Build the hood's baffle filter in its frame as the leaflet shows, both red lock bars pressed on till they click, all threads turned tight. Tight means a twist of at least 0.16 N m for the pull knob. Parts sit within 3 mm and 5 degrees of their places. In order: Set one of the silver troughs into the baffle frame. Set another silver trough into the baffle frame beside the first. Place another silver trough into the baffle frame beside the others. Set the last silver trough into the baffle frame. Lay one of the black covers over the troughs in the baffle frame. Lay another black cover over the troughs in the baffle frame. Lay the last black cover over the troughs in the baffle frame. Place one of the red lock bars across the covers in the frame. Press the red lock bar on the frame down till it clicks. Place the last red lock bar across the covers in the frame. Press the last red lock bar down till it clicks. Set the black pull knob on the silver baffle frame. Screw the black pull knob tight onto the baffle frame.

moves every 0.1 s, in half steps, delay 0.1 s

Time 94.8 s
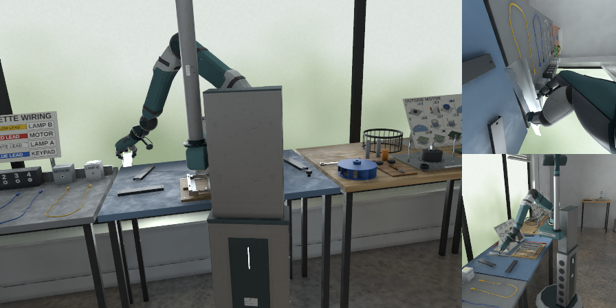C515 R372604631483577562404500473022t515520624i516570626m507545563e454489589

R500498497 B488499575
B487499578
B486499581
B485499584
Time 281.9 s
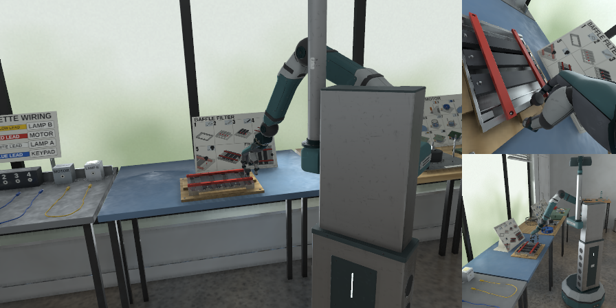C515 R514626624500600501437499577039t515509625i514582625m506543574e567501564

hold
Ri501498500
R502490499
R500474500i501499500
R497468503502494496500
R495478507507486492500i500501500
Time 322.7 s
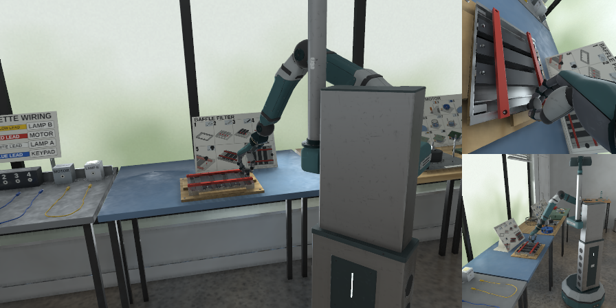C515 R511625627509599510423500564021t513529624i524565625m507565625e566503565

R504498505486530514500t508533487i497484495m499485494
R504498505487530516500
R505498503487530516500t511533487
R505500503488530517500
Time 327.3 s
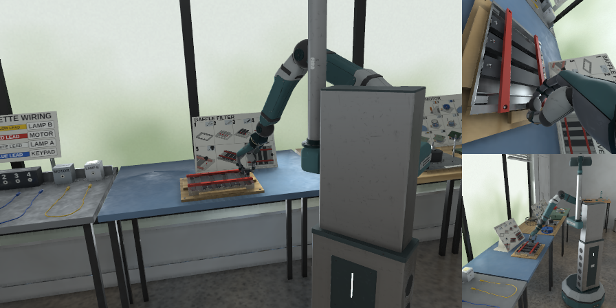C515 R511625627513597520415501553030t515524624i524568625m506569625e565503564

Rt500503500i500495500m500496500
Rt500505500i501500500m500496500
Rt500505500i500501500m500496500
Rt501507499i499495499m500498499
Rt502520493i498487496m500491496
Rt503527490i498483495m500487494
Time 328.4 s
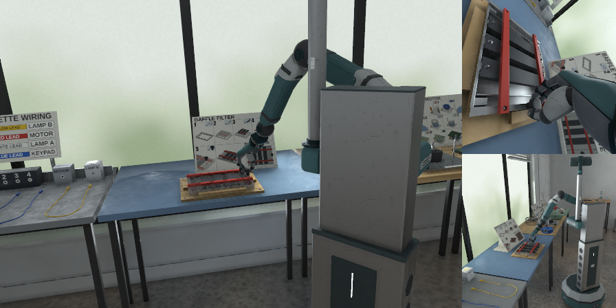C515 R511625627512598518417500556021t515528624i525564625m506564625e565503564

R503498503484526513500
R504498502484528513500t507536484i496481493m499483493
R505500503486530514500t509537483i495480492m499482492
R505500503486530514500
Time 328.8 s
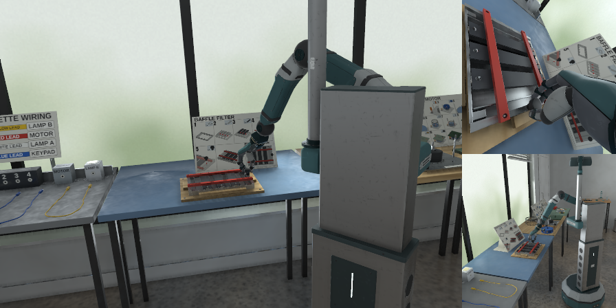C515 R511625627505600504430500571020t510529624i525563625m506564625e566503565

R505500503487530516500t512537483
R507500505487530516500
R508500504488532517500t515537483
R508500504489530519500
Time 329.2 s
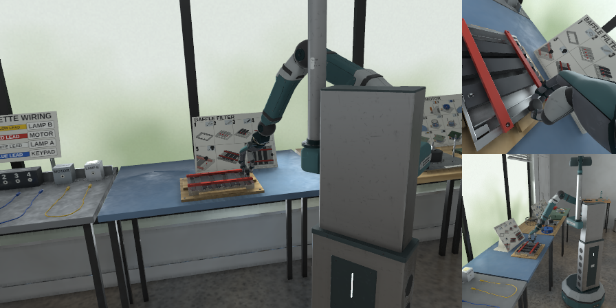C515 R511625627494600496445500584019t507529623i524562625m506565625e567503566

R510500502491528518500t517537482m499481491
R510502502491524515500
R508502504493520513500t519537483
R507502502495514509500
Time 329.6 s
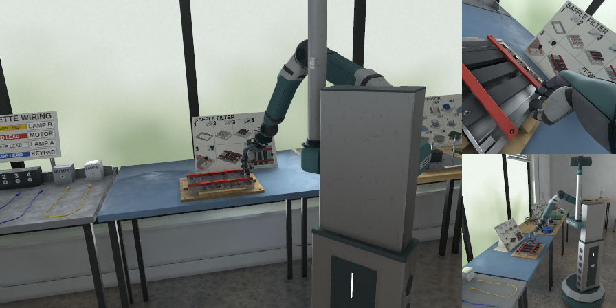C515 R511625627481598492461500592018t506531623i524562625m505565625e568503566

R507502502497508505500t521536483
hold
hold
Rt522536482i496480491
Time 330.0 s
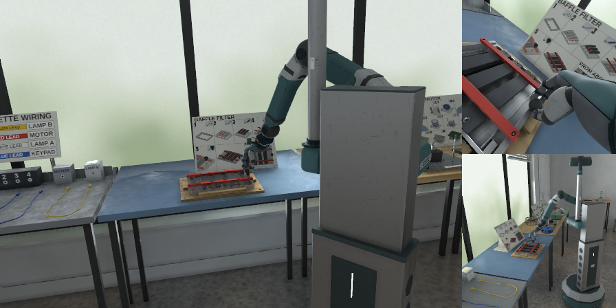C515 R511625627478597492465500594018t507531623i525562625m504564624e568503566

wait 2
Rt512519494i497489496m501490496
Rt499500500i499500500m500499500
Rt500498500i500502500m500502500
Rt500496500i500504500m499504500
Rt503489500i500510499m500511500
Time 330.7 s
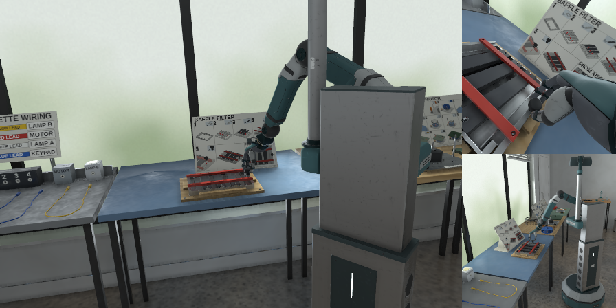C515 R512625627478597491465500594023t506528623i525566626m504567625e568503566

Rt506483501i499517499m501516500
Rt506488501i499513499m502509500
R500498500t505495501i499505500
hold
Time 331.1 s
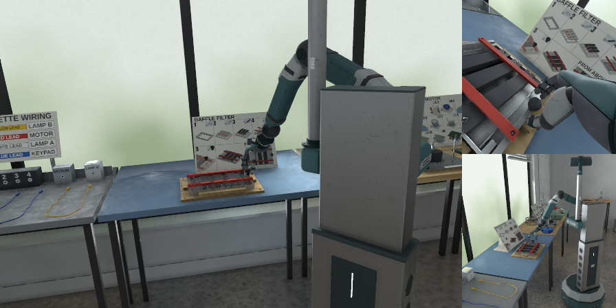C515 R512626627478597491466500594052t512514624i524581625m505580625e568503566

Rm501500501
R500488500t501500500
R502468499
R507450492498506504500t501500500
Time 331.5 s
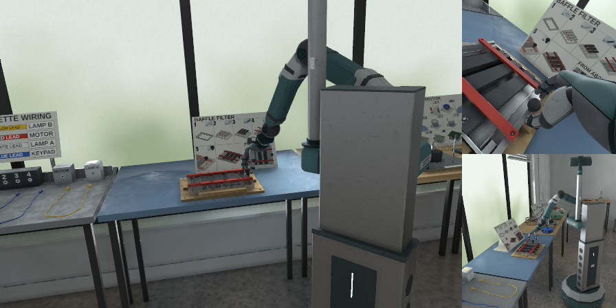C515 R512623627478597491466500594051t514514624i524580625m506580626e569501565

R517440483498512510500
R527438473495520517500
R535436464493524521500
R539438459493526523500
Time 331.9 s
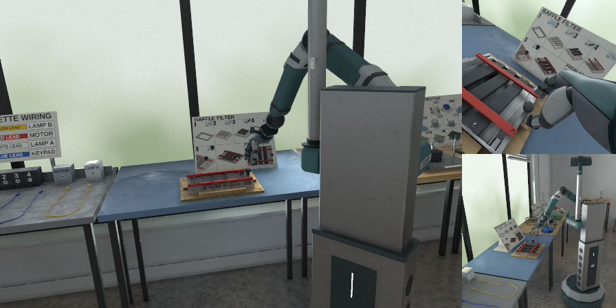C515 R515612623468595492475500597051t515514624i524580625m507580626e572493561

R540442457496524524500
R534450462496520521500
R526462472497516515500
R513476482498510510500
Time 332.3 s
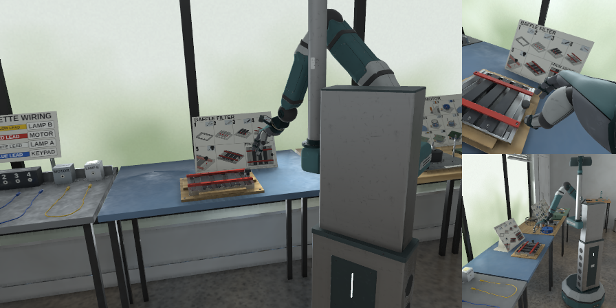C515 R523599615452588497493500600051t515514624i524580625m507580626e581479552

R505490491
hold
hold
hold
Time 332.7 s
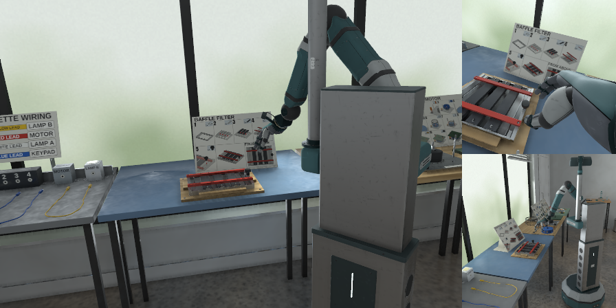C515 R524598614450587497494500600051t515514624i524580625m507580626e581478551

hold
hold
hold
hold
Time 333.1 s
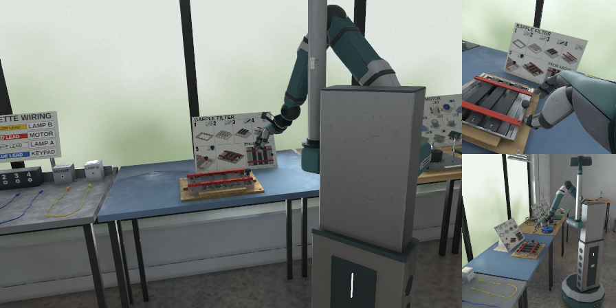C515 R524598614450587497494500600051t515514624i524580625m507580626e581478551

hold
hold
hold
hold
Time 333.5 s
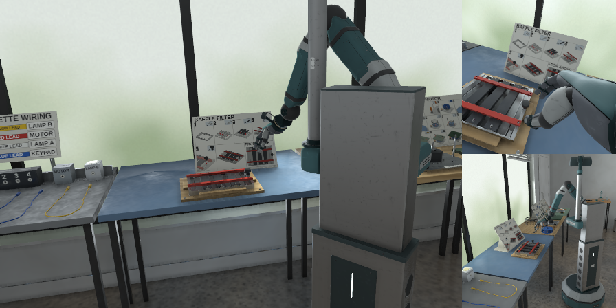C515 R524598614450587497494500600051t515514624i524580625m507580626e581478551

done
